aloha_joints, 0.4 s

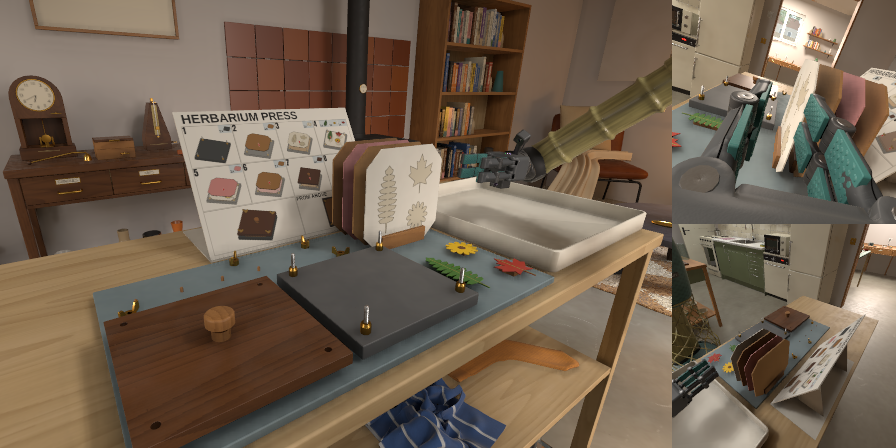R joints 107 50 25 68 47 -84 47, 842 -431 978, 23 97 8, 97 -23 2, 34. Torso joints 640. Base. Camera 555 380 1140, 60 -72 -34, -77 -64 1
[1.865, 0.875, 0.441, 1.195, 0.828, -1.467, 0.823, 0.31, 0.640, 0.000, 0.000, 0.000]

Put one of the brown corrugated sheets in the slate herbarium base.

[1.744, 0.767, 0.463, 0.974, 0.864, -1.483, 0.903, 0.31, 0.640, 0.000, 0.000, 0.000]
